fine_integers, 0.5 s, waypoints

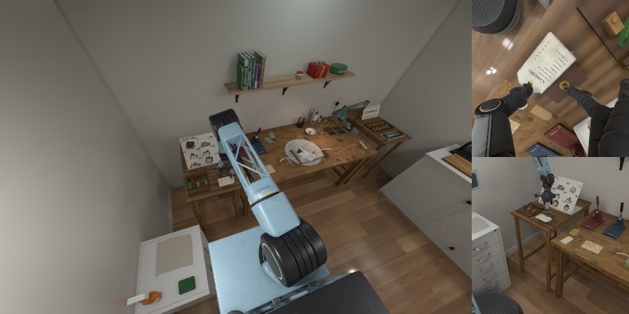R 775 22 945, 0 0 -100, 78 63 0, 67, tips 0 -46 176, 30 124 157, 0 44 178, -30 124 157. Base. Camera 15 180 2043, 63 -20 -75, -30 -95 0
77481,2182,94524,13479,28335,7,6655,0,-4609,17615,3035,12425,15716,0,4375,17846,-3034,12423,15729,0,0,0

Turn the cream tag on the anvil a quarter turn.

74744,985,95026,21460,22948,27,6748,0,-4638,17613,3034,12364,15755,0,4383,17845,-3034,12434,15718,13,0,0
